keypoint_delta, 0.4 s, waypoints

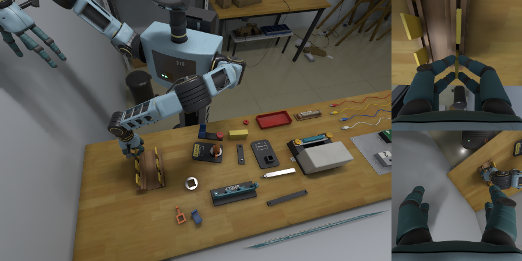R -463 337 484, 0 100 0, 93 0 -37, 112, tips 19 -66 131, 19 66 131, -19 66 131, -19 -66 131. L -271 762 375, 0 100 0, -98 0 -22, 0, tips 19 8 130, 19 -8 131, -19 -8 131, -19 9 131. Base. Camera 860, 1 84 54, 100 -1 0

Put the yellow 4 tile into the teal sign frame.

R500500500500500500500500500 L507446496505500501496500499t500489494i500518490m500518490r500482490 B500500500
